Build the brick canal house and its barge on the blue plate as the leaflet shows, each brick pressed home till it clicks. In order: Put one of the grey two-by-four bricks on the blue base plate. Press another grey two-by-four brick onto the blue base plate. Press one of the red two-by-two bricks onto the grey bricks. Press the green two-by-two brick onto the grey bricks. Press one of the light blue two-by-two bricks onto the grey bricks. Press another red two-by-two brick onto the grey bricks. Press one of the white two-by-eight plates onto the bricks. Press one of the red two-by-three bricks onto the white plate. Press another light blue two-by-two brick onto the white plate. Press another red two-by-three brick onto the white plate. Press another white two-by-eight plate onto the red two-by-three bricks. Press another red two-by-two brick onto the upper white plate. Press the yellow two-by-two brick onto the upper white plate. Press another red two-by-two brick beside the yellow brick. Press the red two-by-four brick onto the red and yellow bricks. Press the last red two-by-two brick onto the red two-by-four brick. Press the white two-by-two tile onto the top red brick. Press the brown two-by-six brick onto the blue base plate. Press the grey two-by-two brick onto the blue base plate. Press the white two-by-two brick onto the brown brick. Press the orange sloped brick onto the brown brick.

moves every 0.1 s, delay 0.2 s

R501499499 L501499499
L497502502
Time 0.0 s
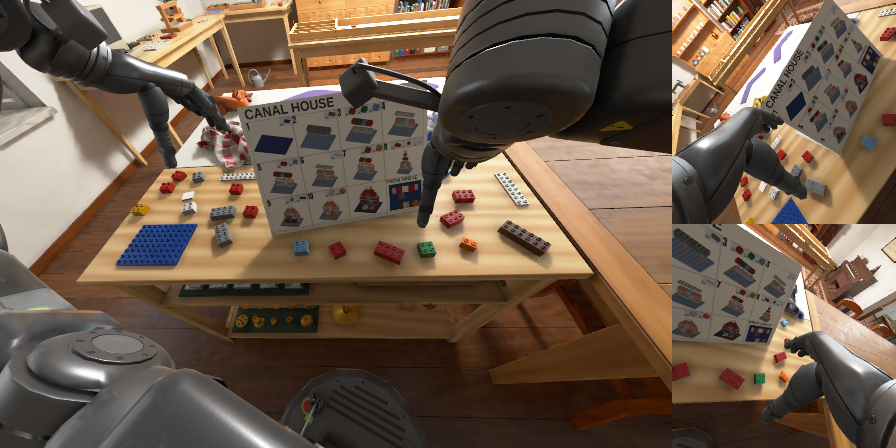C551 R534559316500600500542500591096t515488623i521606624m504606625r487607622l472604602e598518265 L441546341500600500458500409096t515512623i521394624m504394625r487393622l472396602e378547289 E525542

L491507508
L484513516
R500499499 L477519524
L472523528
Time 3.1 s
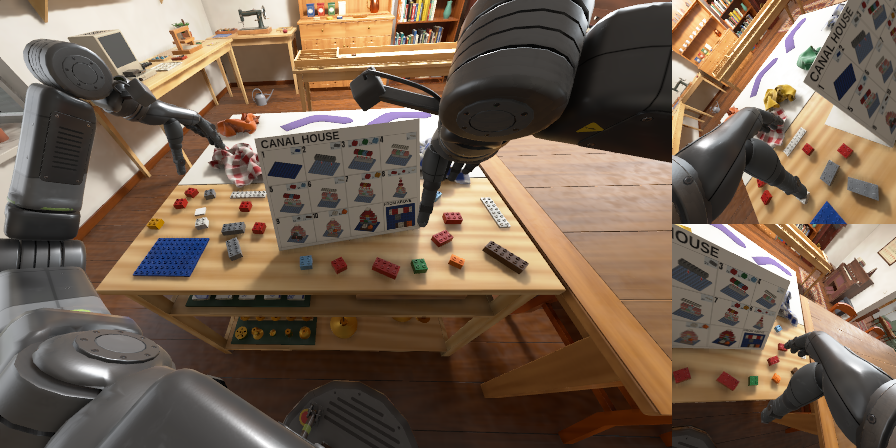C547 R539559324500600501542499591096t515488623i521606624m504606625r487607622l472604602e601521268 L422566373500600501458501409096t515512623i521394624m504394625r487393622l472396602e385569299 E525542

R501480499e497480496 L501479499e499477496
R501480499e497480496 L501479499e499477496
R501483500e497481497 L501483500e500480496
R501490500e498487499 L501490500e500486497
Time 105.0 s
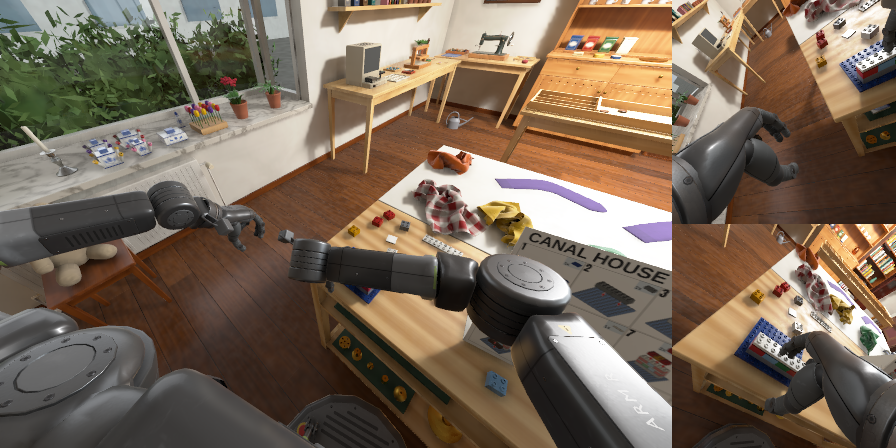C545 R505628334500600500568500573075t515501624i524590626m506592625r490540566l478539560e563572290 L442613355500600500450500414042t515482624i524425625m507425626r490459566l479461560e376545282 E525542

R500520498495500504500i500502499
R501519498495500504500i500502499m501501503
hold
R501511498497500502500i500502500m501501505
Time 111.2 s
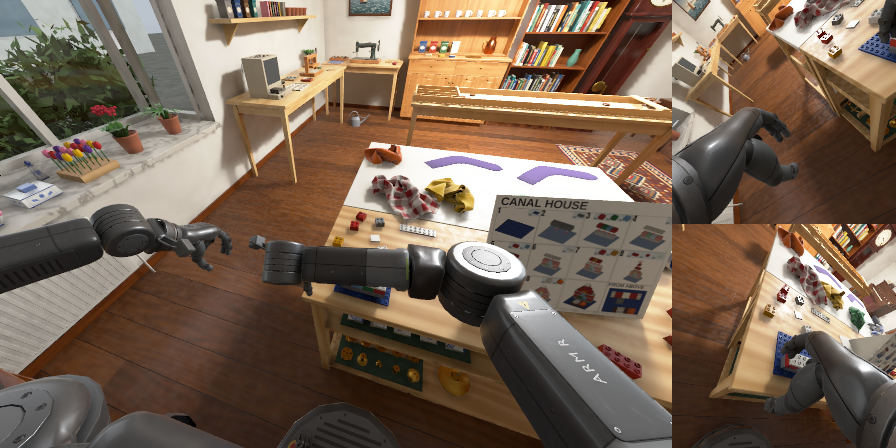C542 R471625331500600500539500592076t515501624i524592626m506592626r490540566l478539560e541572307 L404614327500600500482500402042t515482624i524425625m507425626r490459566l479461560e366545235 E505539

E343477
E349478
E365480
E390484
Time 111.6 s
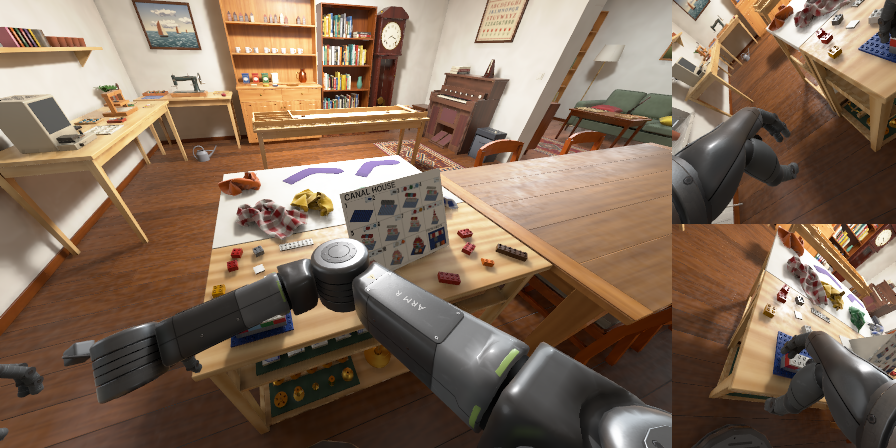C537 R421627296500600500481500598076t515501624i524592626m506592626r490540566l478539560e493573314 L368616255500600500540500408042t515482624i524425625m507425626r490459566l479461560e388547158 E471534

E421488
E454493
hold
hold
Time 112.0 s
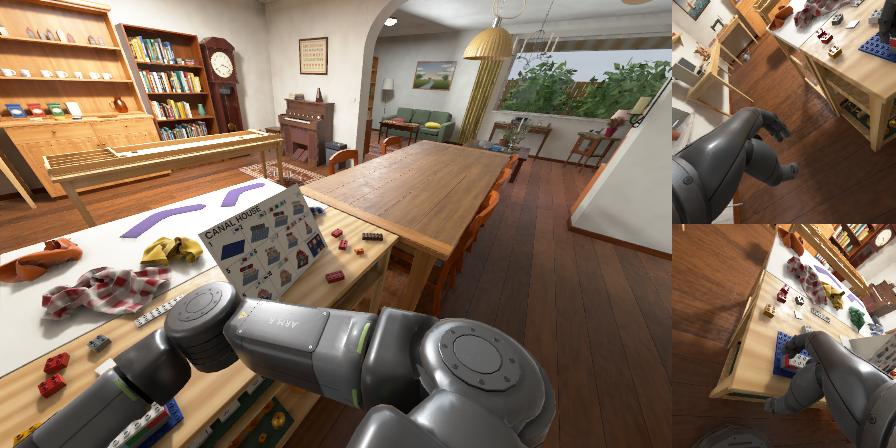C532 R401629252500600500439500579076t515501624i524592626m506592626r490540566l478539560e456575300 L371618191500600500577500436042t515482624i524425625m507425626r490459566l479461560e432549113 E444530

hold
hold
hold
hold
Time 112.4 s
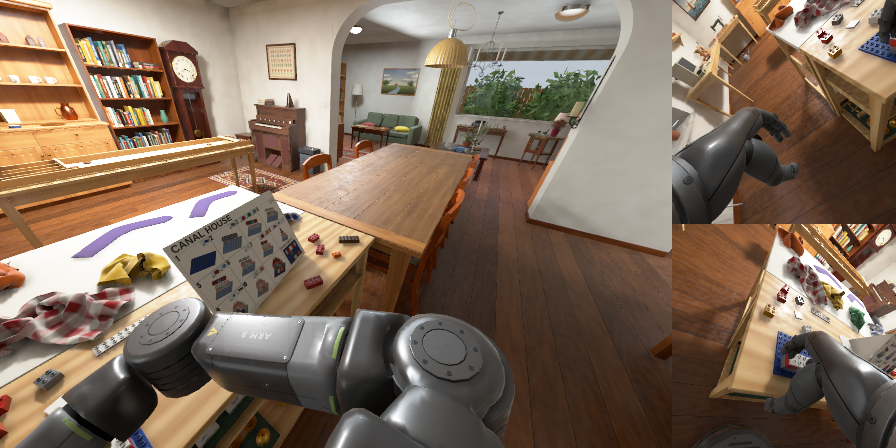C531 R400629247500600500436500576076t515501624i524592626m506592626r490540566l478539560e453575298 L373618185500600500579500439042t515482624i524425625m507425626r490459566l479461560e438549110 E442530

R505499511500501500500t500503500i500499500m500497500
R511499523500503500500t500505501m500498500
R517499538500504500500t501516500i500494500m500493499r500500498l501501498
R521500546500505500500t500501500i500498500m500499500r501500500l501500500
R523500551500506500500t500508499i500496500m500495499r500500499l501500499e517488544
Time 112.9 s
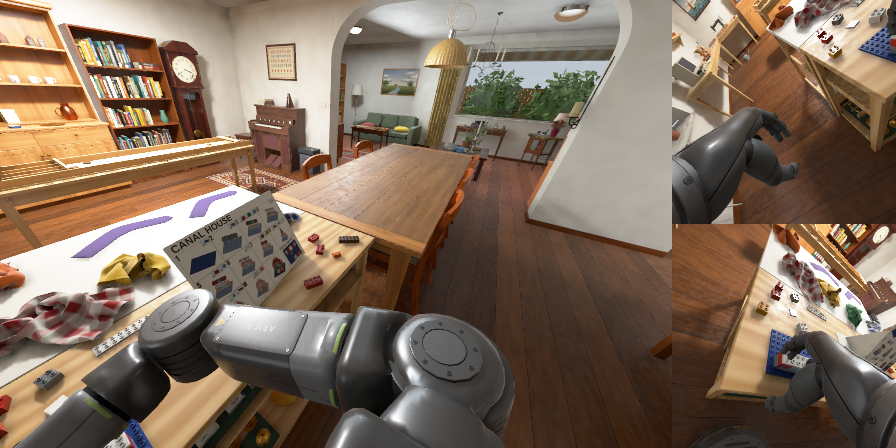C531 R404629256500600500438500579067t515508625i524590626m506589625r490540566l478539559e456575307 L373618185500600500580500439042t515482624i524425625m507425626r490459566l479461560e438549110 E442530

R524499551500506500500t499493499i500501499m500502500r500500501l500500501e517476542
R524499552500506500500i500501500e521478542
R524499551500506499500t500493500i500502500e525486540
R524499552500506499500e527483537
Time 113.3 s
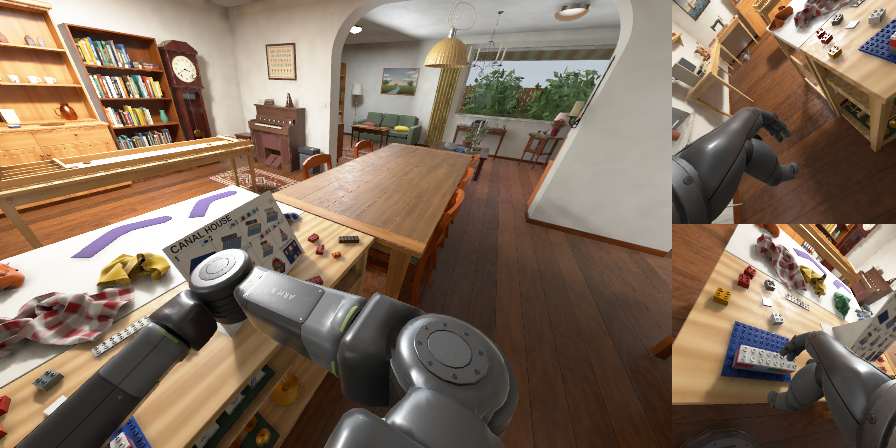C531 R413629277499600500445499584066t515507624i524588625m506588625r490540566l479539559e464568325 L373618185500600500579500439042t515482624i524425625m507425626r490459566l479461560e438549110 E442530

R524499552500506499500e530482535
R524499551500506500500
R525500552500506500500
R524500552500506500500
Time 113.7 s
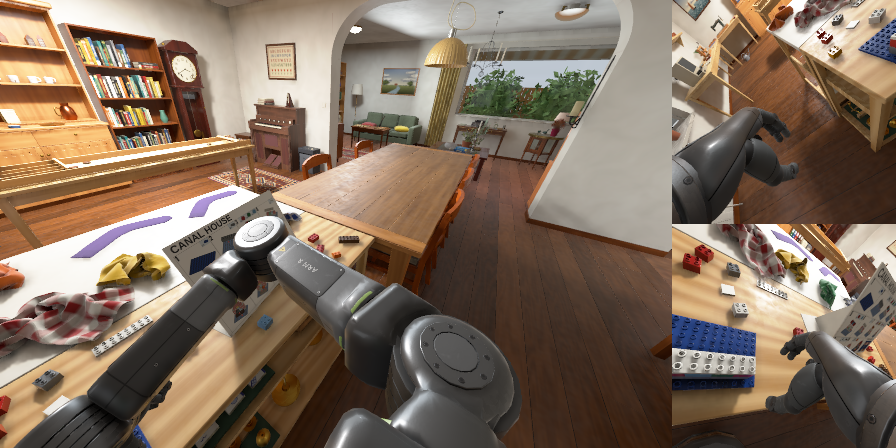C531 R425629301500600500454500589070t515504624i524589626m506589625r490540566l479539560e478562341 L373618185500600500580500439042t515482624i524425625m507425626r490459566l479461560e438549110 E442530

R524499552500506500500
R524499552500506499500
R524500551500506499500
R524500551501506500500
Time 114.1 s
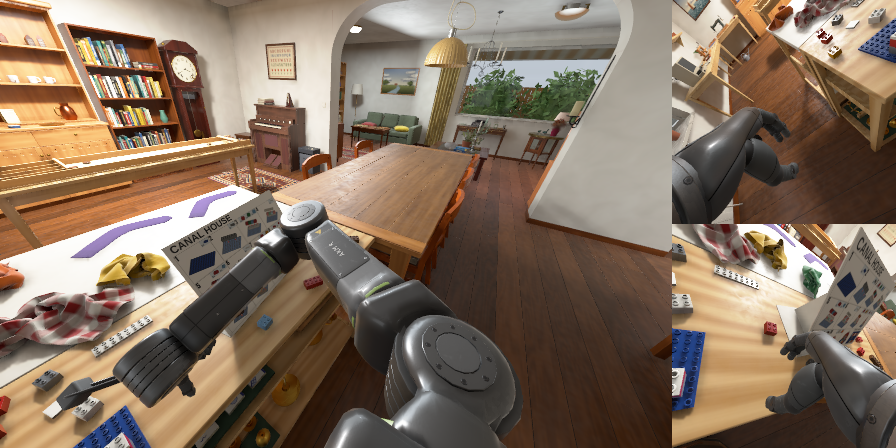C531 R434629321500600499461500592070t515504624i524589626m506589625r490540566l479539560e496559353 L373618185500600500579500439042t515482624i524425625m507425626r490459566l479461560e438549110 E442530

R524499552501506500500
R524499552500506500500
R524500552500506500500
R524500552500506500500
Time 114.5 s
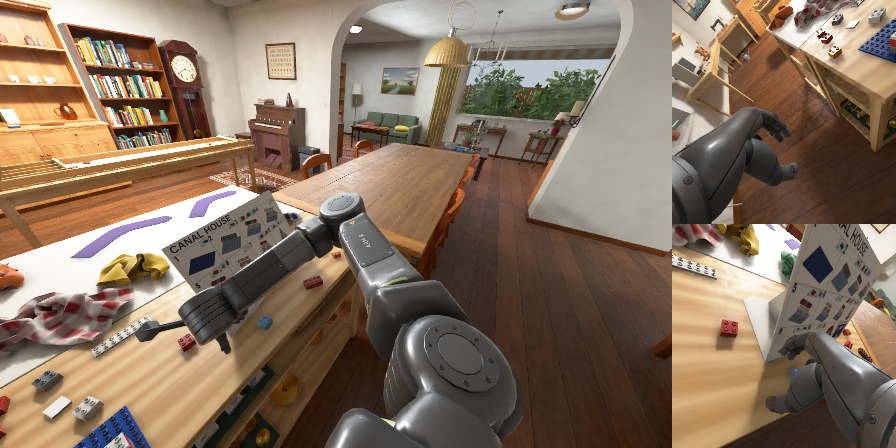C531 R444629342500600500469500595070t515504624i524589626m506589625r490540566l479539560e516558359 L373618184500600500580500439042t515482624i524425625m507425626r490459566l479461560e438549109 E442530

R523499551500506500500
R523499552500506500500
R524499553500506500500
R524500552501506500500
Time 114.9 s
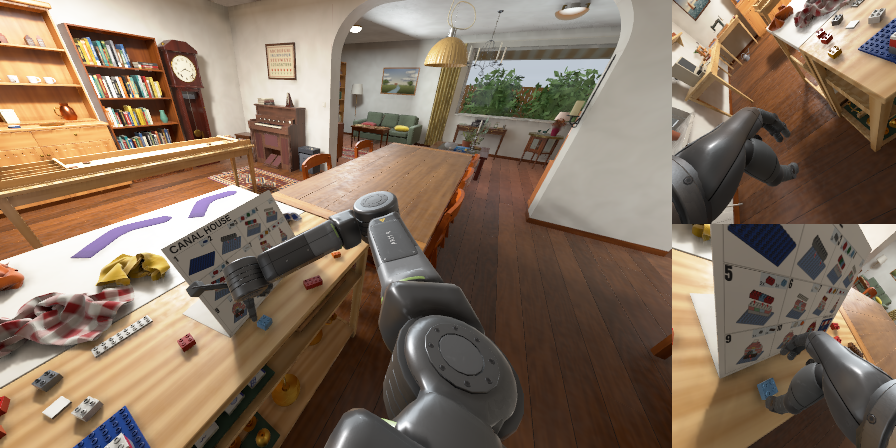C531 R453629364500600499477501597070t515504624i524589626m506589625r490540566l479539560e532557361 L373618184500600500580500439042t515482624i524425625m507425626r490459566l479461560e438549109 E442530

R523500551501506500500
R523500550500506500500
R523499551500506500500
R524499552501506500500
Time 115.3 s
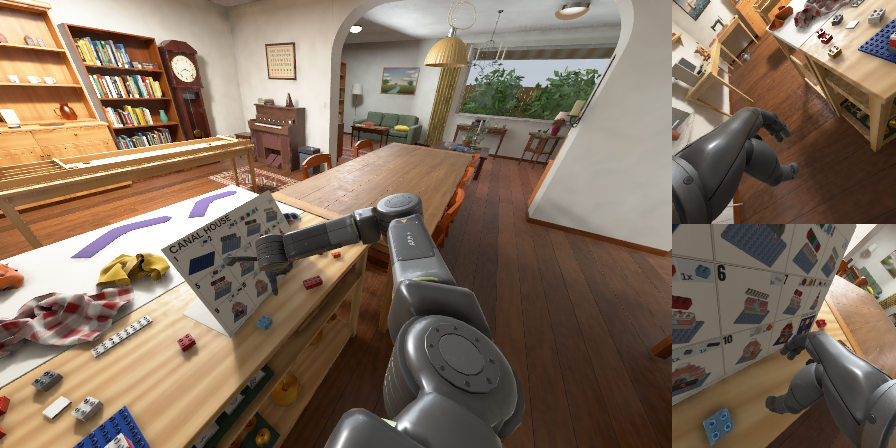C531 R465629389500600499487501599070t515504624i524589626m506589625r490540566l479539560e543557359 L373618184500600500580500439042t515482624i524425625m507425626r490459566l479461560e437549109 E442530

R524499552501506500500
R523500552500506500500
R523500551500506500500
R523500551501506500500e496499501
